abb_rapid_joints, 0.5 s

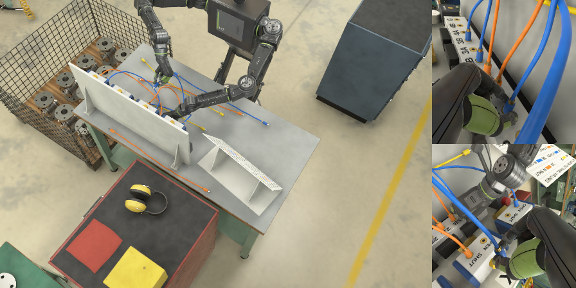R joints 108 36 -95 93 89 -58 -51, 589 -106 1128, 66 -24 -71, -3 94 -34, 3, tips 15 35 124, 16 60 126, 7 45 62, -10 43 56, -22 42 51. L joints 73 10 -92 57 73 -30 -58, 662 -24 861, 67 11 -74, 4 98 17, 7, tips 18 -32 125, 15 -64 126, 7 -45 62, -10 -43 56, -22 -42 51. Torso joints 444. Base. Camera 1390 687 2550, -42 -23 -88, -54 84 3
T_ROB_R: MoveAbsJ [107.8,35.8,-94.8,93.1,89.2,-58.2,-51.2], vmax, fine, tool0;
T_ROB_R: g_MoveTo 2.8;
T_ROB_R: Set_thumb [14.6,34.7,124.3];
T_ROB_R: Set_index [15.5,59.8,125.5];
T_ROB_R: Set_middle [6.5,45.4,62.1];
T_ROB_R: Set_ring [-9.8,43.0,56.1];
T_ROB_R: Set_little [-21.9,41.8,50.8];
T_ROB_L: MoveAbsJ [72.8,10.3,-92.4,57.2,72.9,-30.2,-57.6], vmax, fine, tool0;
T_ROB_L: g_MoveTo 7.2;
T_ROB_L: Set_thumb [18.2,-32.1,124.9];
T_ROB_L: Set_index [15.4,-63.6,125.8];
T_ROB_L: Set_middle [6.9,-44.9,62.5];
T_ROB_L: Set_ring [-10.5,-42.6,55.9];
T_ROB_L: Set_little [-22.0,-41.9,51.0];
Set_torso [443.8];
Set_base [0.0,0.0,0.0];

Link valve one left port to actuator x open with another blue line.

T_ROB_R: MoveAbsJ [107.9,35.9,-94.8,93.2,89.2,-58.3,-51.2], vmax, fine, tool0;
T_ROB_R: g_MoveTo 0.6;
T_ROB_R: Set_thumb [16.2,44.5,121.4];
T_ROB_R: Set_index [16.6,50.5,122.6];
T_ROB_R: Set_middle [6.5,45.4,62.0];
T_ROB_R: Set_ring [-10.1,42.5,56.0];
T_ROB_R: Set_little [-21.5,41.8,50.7];
T_ROB_L: MoveAbsJ [77.4,17.0,-91.7,80.2,54.7,-41.1,-31.1], vmax, fine, tool0;
T_ROB_L: g_MoveTo 17.7;
T_ROB_L: Set_thumb [14.9,-24.5,124.5];
T_ROB_L: Set_index [15.0,-69.4,125.7];
T_ROB_L: Set_middle [6.7,-43.9,74.0];
T_ROB_L: Set_ring [-10.4,-40.4,63.1];
T_ROB_L: Set_little [-21.0,-39.2,58.1];
Set_base [0.2,0.0,0.0];
